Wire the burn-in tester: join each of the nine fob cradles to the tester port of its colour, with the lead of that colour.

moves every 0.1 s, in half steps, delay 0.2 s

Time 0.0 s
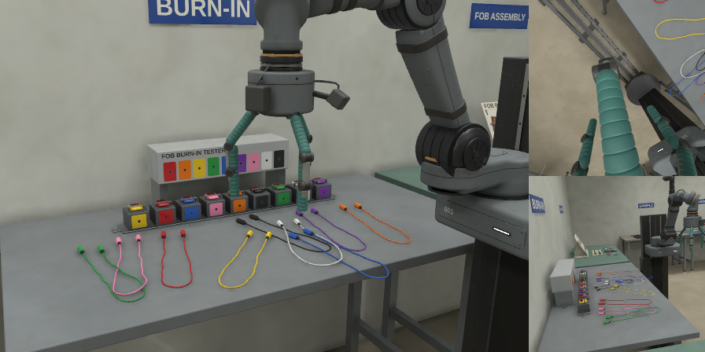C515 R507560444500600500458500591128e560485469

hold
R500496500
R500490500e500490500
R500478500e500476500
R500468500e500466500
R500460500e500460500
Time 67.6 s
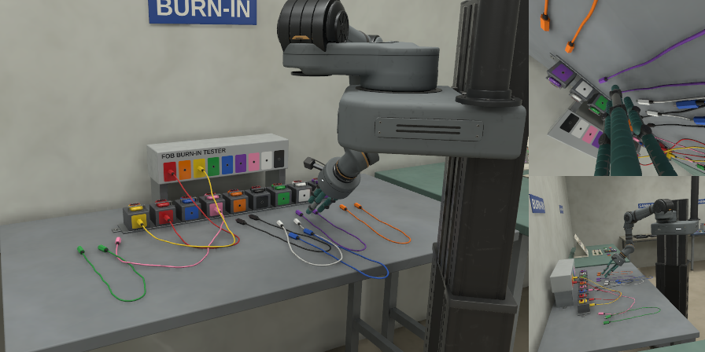C515 R540619605471569566528572437028e557510549

R487504506500504500496
R476508514500506500492
R469514520
R470516523500504498496
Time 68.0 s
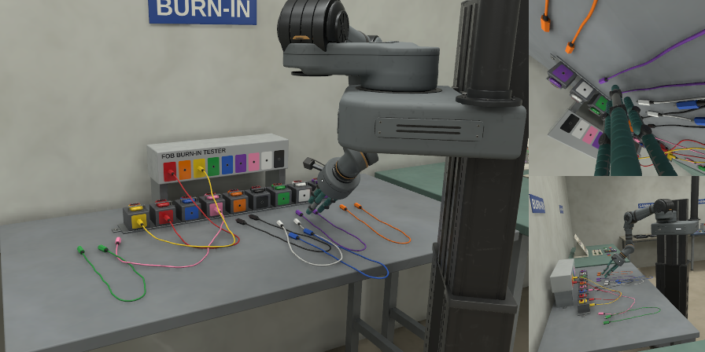C515 R540619606472569566527572436027e556510549

R475518522
R483518517
R494514511
R497512507
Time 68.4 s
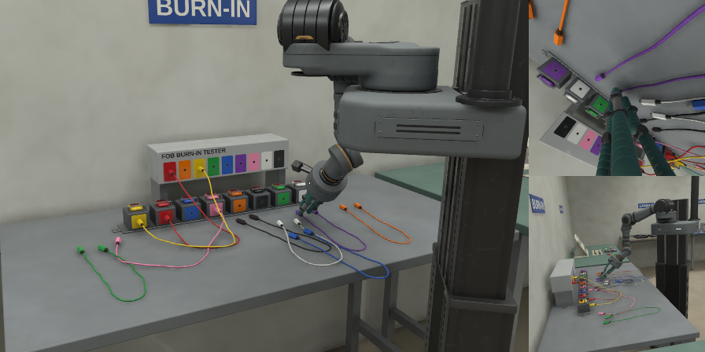C515 R533623610474570567526572435017e548513551

R498510502
R500508500500500500483
R500510500
R500512500
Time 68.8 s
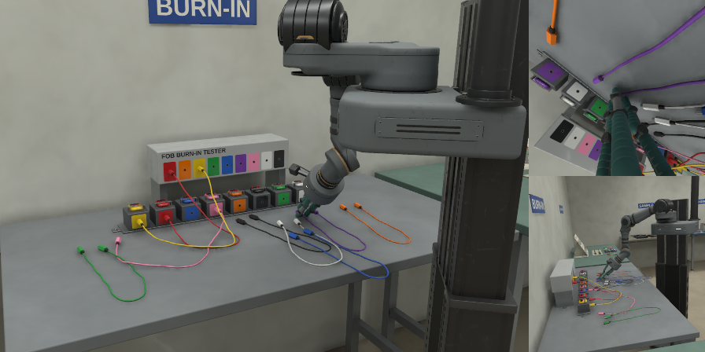C515 R532625612474569567526572436017e547516552

hold
hold
hold
hold
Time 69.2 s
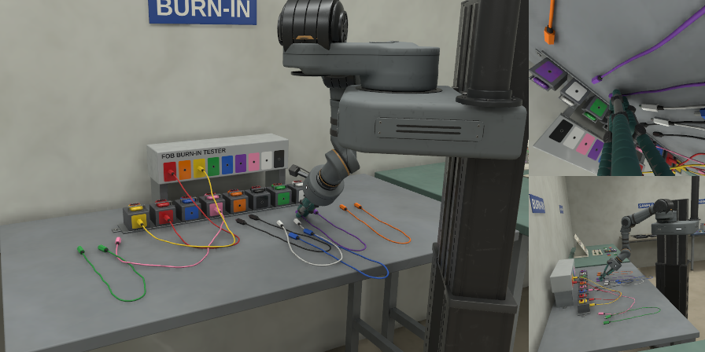C515 R532626612473569567526572436009e547517552

hold
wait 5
R507488505
R515466507498500500500
R529446517500496500500
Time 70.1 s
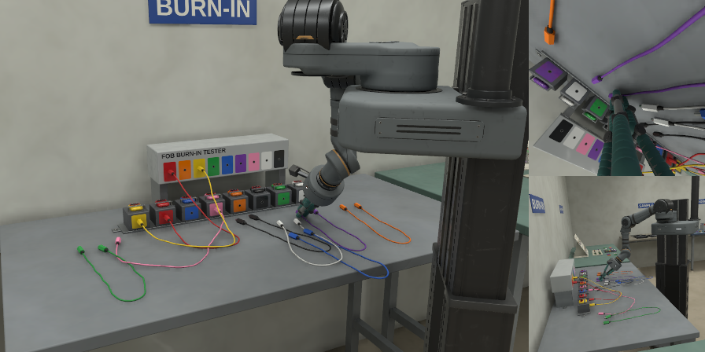C515 R532626612473569567526572436009e547517552

R549442524500492500500
R571460537500486502500
R587482546498484502500
R594498551500484502500e583510534
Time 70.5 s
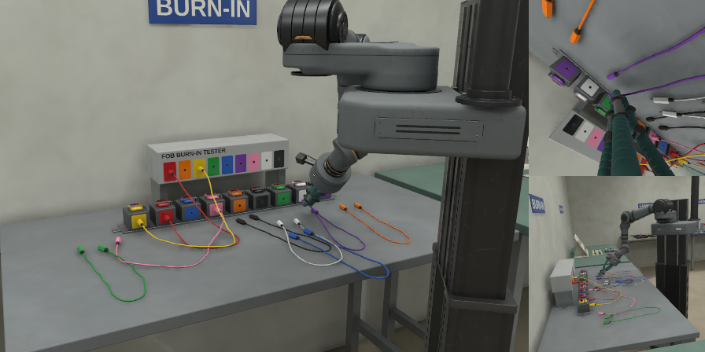C515 R538616615473570566528572436009e552508554

R588508554500486500500
R563518558500490500500
R535524563500494500500
R510524557
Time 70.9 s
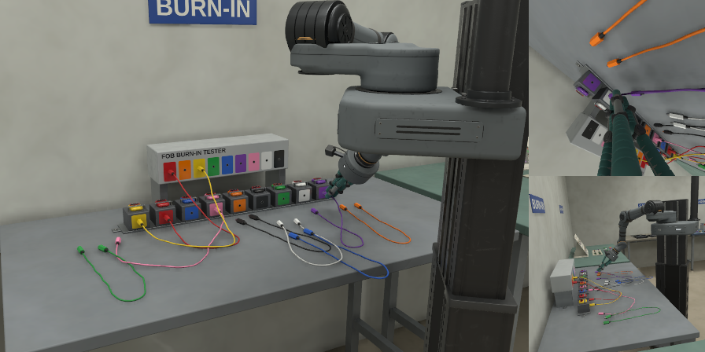C515 R557615625465570563534572439009e570509562

R493518542
R490508522502500500500
hold
hold
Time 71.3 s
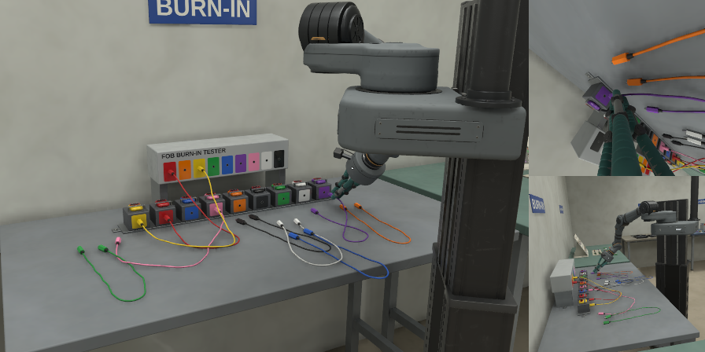C515 R561619637462570561536572440009e573515570

hold
hold
R500500500
hold
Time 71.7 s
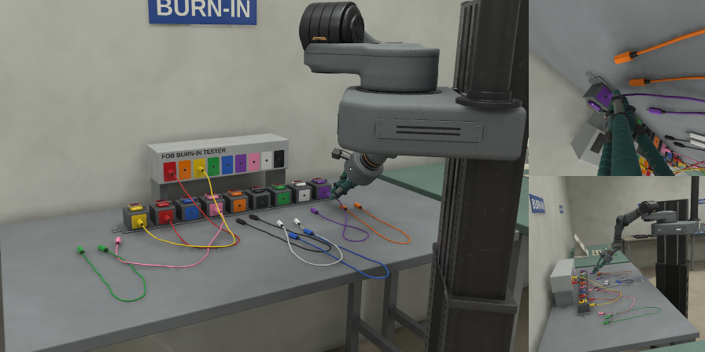C515 R560620638462569562536572441009e572516570

hold
R497500507
R494500511
R491500516498500498500
R491500516
R493500515500500500500
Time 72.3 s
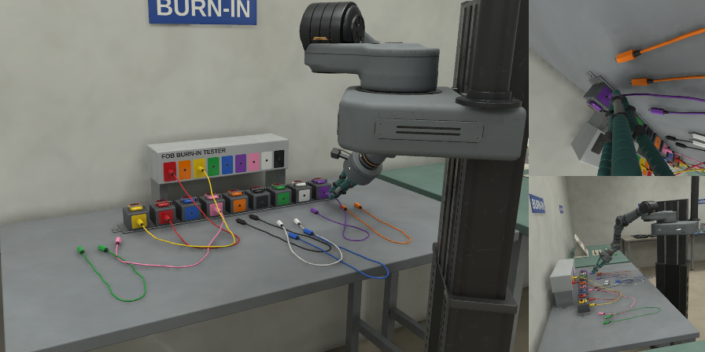C515 R559620639462569561536572440009e572516571

R494500513
R491498516
R487500520
R485500521504498499500
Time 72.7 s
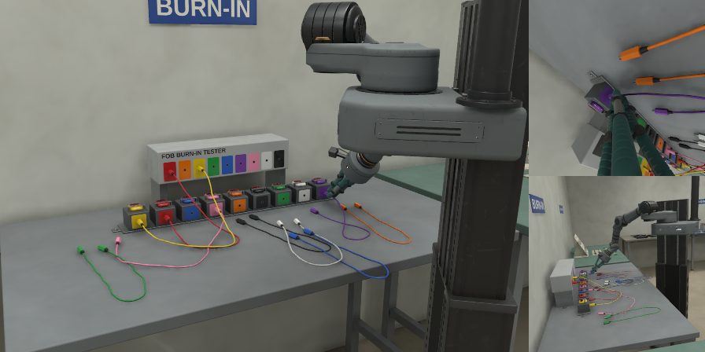C515 R558620642463570561536571440009e571516573

R485498521
R483498521
hold
R490498514504498501500
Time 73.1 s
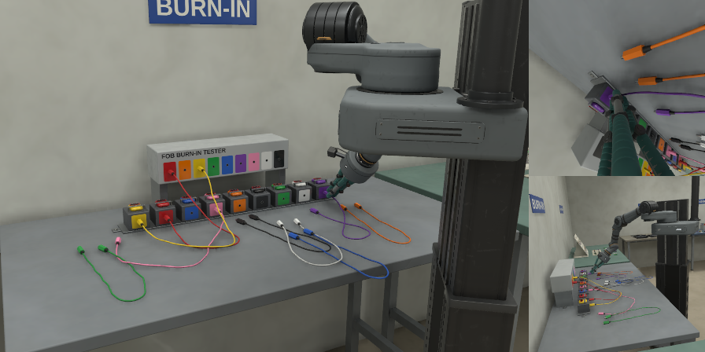C515 R558620643463571560536571439009e570517574

R495498505
R496498503502500502500
hold
hold
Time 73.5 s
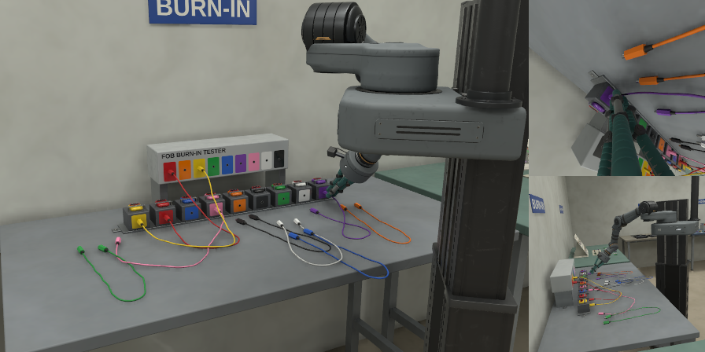C515 R558620643463570561536571440009e570516574

R496500503
hold
R493500507
R491498510502498500500e491510497
R487498516504498499500
R483498521
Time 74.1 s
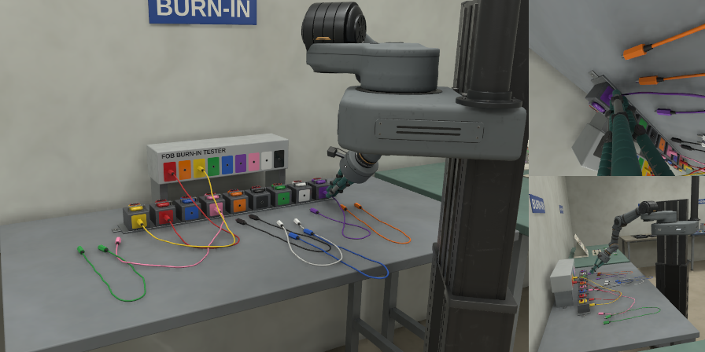C515 R558620643463570561536571440009e570516574

R483498521504498501500
hold
R491500510
R498500502504500501500
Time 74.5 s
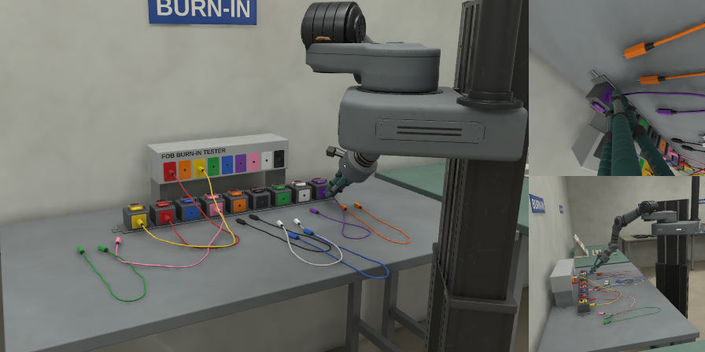C515 R558620643464571560536571439009e569517573

R500500500502500502500
hold
hold
hold
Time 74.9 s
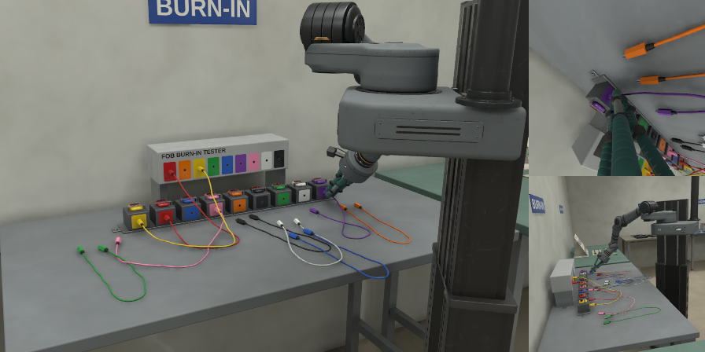C515 R558619643463570561536571440009e569517573

hold
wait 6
R500500498500500500519
R500498498
R501498496
